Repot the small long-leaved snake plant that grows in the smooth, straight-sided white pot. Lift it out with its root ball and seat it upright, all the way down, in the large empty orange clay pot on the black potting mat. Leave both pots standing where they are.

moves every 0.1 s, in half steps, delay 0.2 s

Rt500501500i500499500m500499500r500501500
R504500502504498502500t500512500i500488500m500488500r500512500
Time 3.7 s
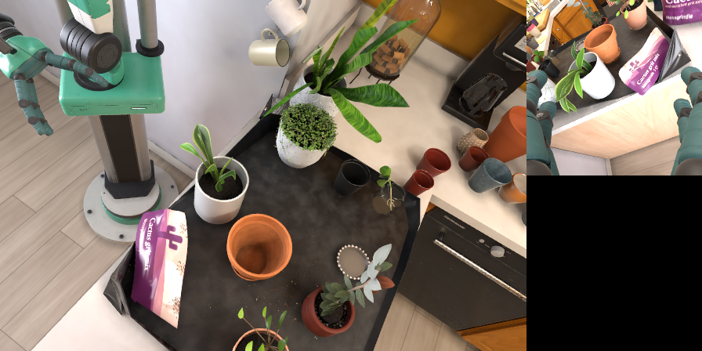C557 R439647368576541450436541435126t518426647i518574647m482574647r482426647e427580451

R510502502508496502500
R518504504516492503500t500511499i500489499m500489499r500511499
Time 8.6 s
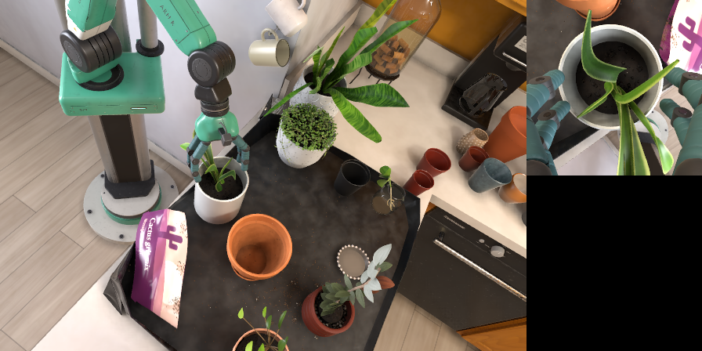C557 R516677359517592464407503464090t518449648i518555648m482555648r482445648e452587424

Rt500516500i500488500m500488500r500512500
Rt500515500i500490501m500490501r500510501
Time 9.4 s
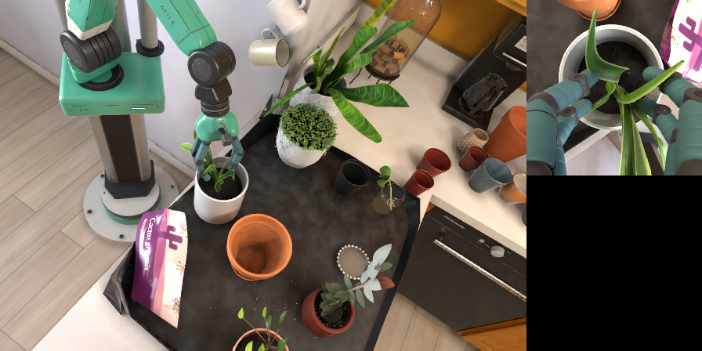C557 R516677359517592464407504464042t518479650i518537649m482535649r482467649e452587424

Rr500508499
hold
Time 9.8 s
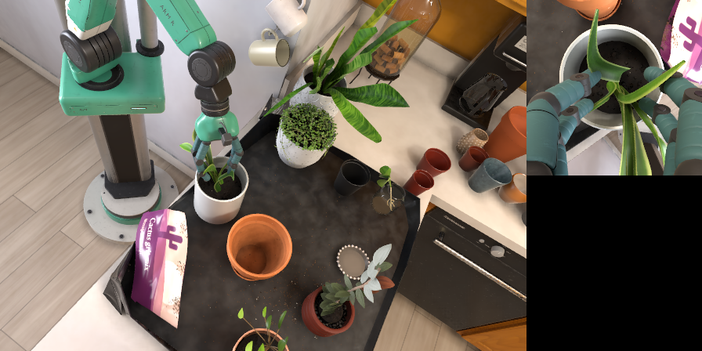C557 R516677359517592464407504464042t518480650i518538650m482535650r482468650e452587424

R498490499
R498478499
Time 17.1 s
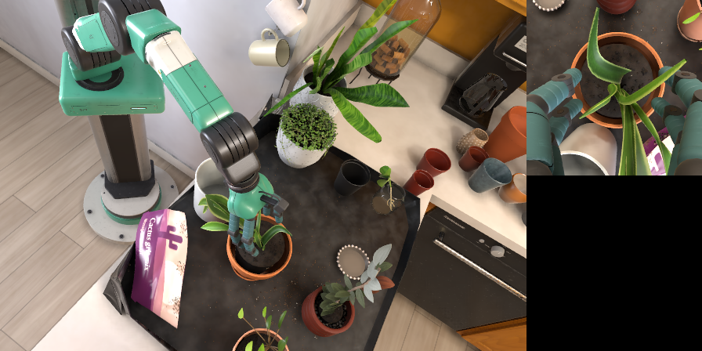C557 R540671319539590479444505418081t518457651i518554649m482551650r482453650e469611391

Rr500493497
Rt500496498
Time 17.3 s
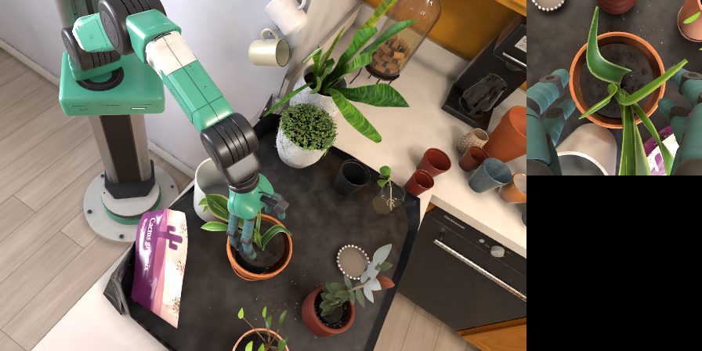C557 R540671319539590479444505418099t518445650i518560648m482558648r482447650e469611391

Rt500501499
Rt500502500
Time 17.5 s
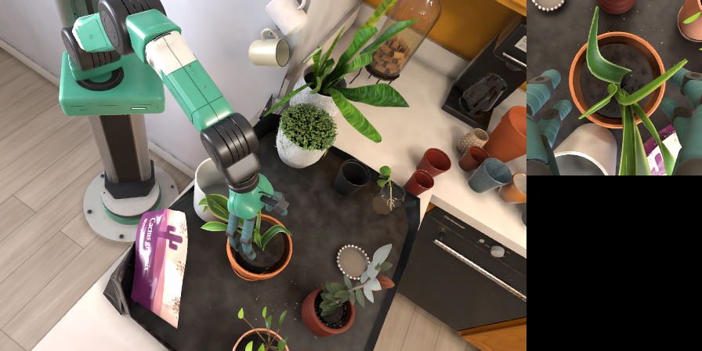C557 R540671319539590479444505418107t519438647i518561647m482560647r482442648e469611391

hold
hold
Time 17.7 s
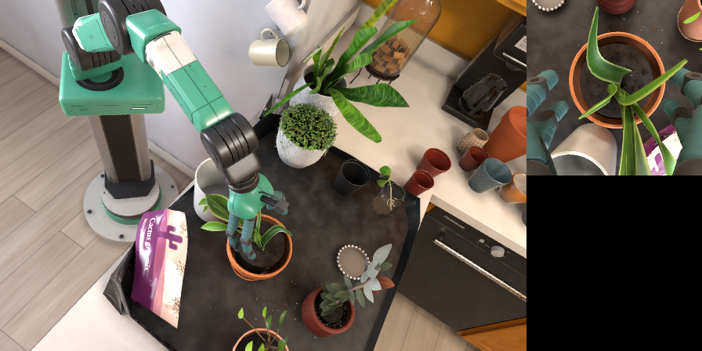C557 R540671319539590479444505418106t519439647i518561647m482560647r482440647e469611391

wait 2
R498490499t500493500i500507500m500508500r500492500
R494476499t500489501i500513500m500514500r500486500
R488454501r500488500
R483434503t500493500
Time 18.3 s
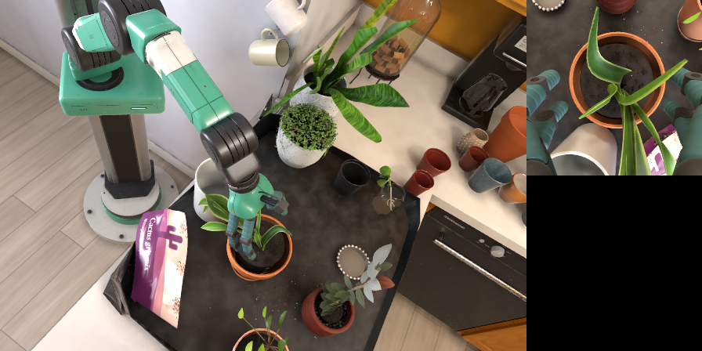C557 R540670319539590479444506418109t519438647i518562647m482562647r482438647e468611391

R477414503
R471402506
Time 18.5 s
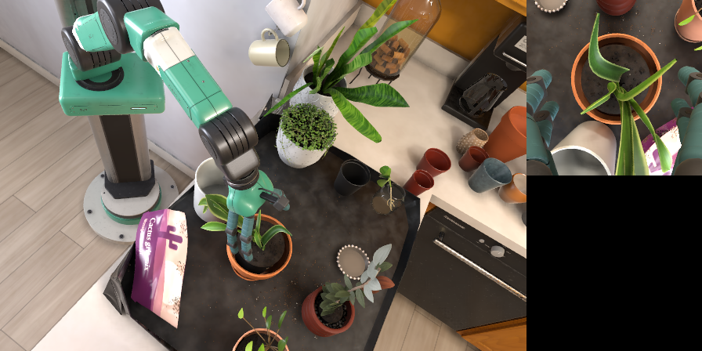C557 R539666319539589479444505418126t519429647i518573647m482573647r482427647e468610391

R461402517
R456416528
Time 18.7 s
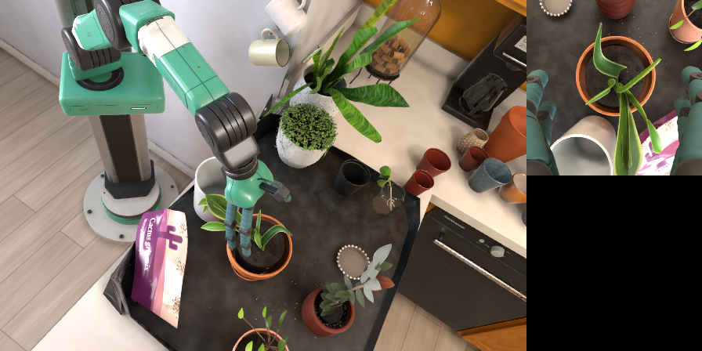C557 R537658319539589479444505418126t519426647i518574647m482574647r482426647e466609392

R462442526
R474464519
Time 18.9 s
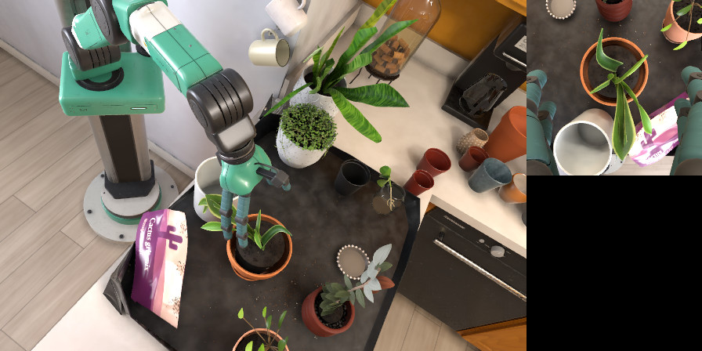C557 R534647321539589479443505418126t519426647i518574647m482574647r482426647e464606393

R487486509
hold
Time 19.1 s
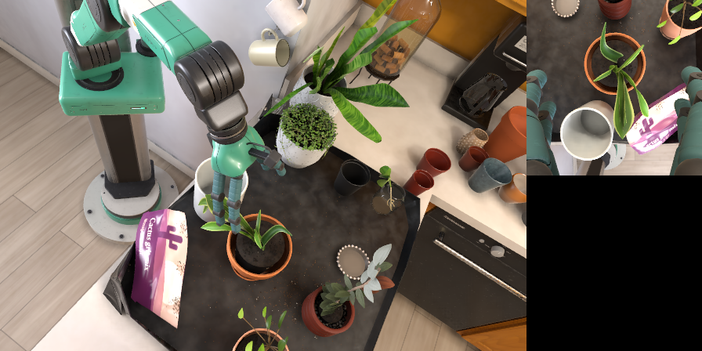C557 R529640324540589479444505418126t519426647i518574647m482574647r482426647e461603396

R500500500
R501500498
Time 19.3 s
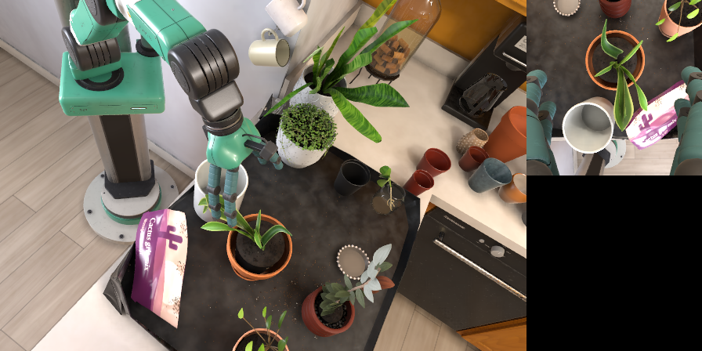C557 R528638325539589479444505418126t519426647i518574647m482574647r482426647e460601397

hold
hold
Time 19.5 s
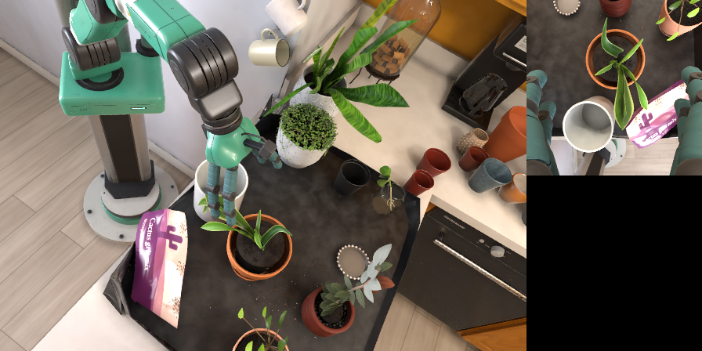C557 R528638325539589479444505418126t519426647i518574647m482574647r482426647e460601397

hold
hold
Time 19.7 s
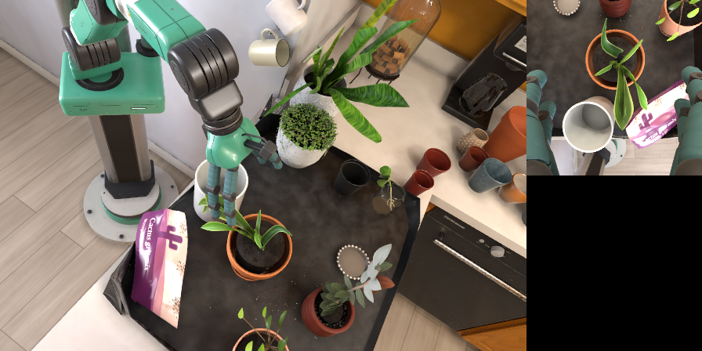C557 R528639325539590479444505418126t519426647i518574647m482574647r482426647e460601397

hold
hold
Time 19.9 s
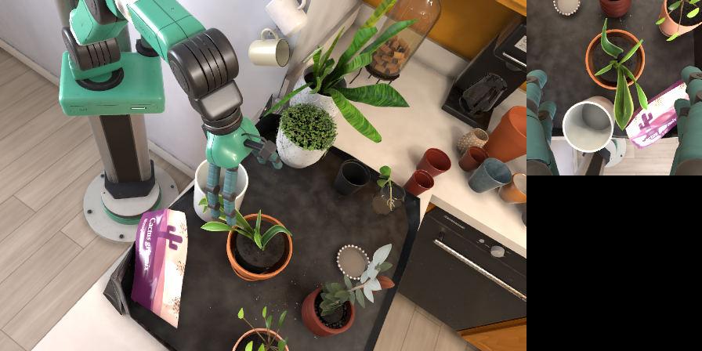C557 R528638325539590479444505418126t519426647i518574647m482574647r482426647e460601397

hold
hold
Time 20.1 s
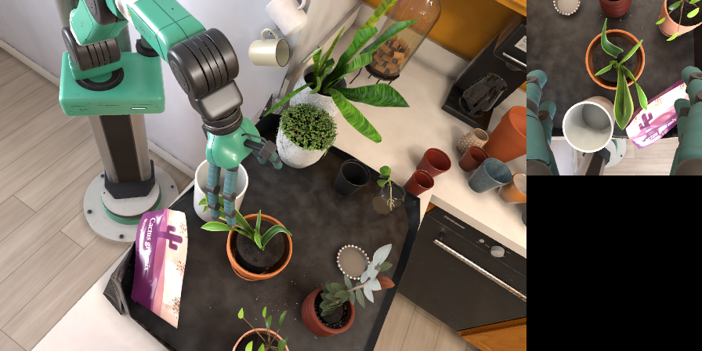C557 R528639325539590479444505418126t519426647i518574647m482574647r482426647e460601397

hold
hold
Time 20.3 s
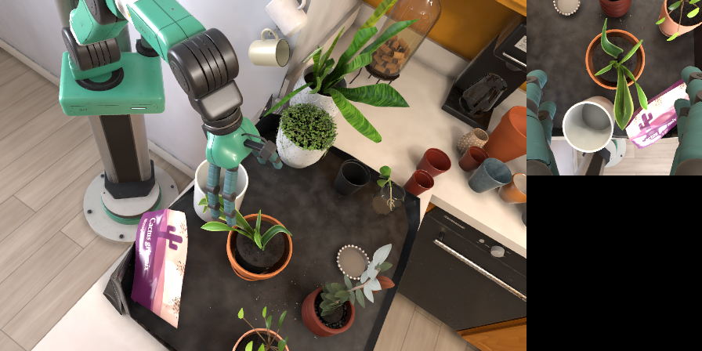C557 R528639325539590479444505418126t519426647i518574647m482574647r482426647e460601397

done
